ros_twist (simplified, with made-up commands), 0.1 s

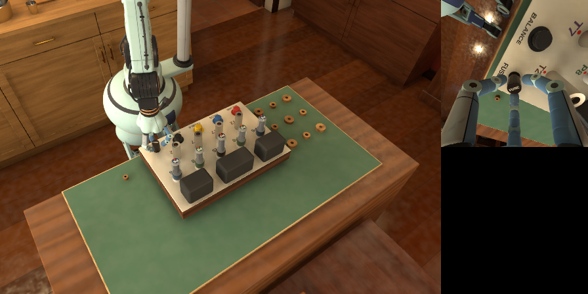R 279 -117 107, 0 -1 -100, 100 2 0, 32, tips 0 -24 147, 21 12 147, -21 12 146. Base. Camera 1017 -381 999, -52 38 -77, 56 83 3

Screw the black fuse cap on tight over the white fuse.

twist: {linear: {x: -0.005, y: -0.007, z: 0.002}, angular: {x: -0.03, y: 0.01, z: 2.18}}
gripper: {position: 0.032}
thumb: {thumb_x: 0.000, thumb_y: 0.000, thumb_z: 0.000}
index: {index_x: 0.000, index_y: 0.000, index_z: 0.000}
middle: {middle_x: 0.000, middle_y: 0.000, middle_z: 0.000}
cmd_vel: {linear: {x: 0.000, y: 0.000}, angular: {z: 0.00}}
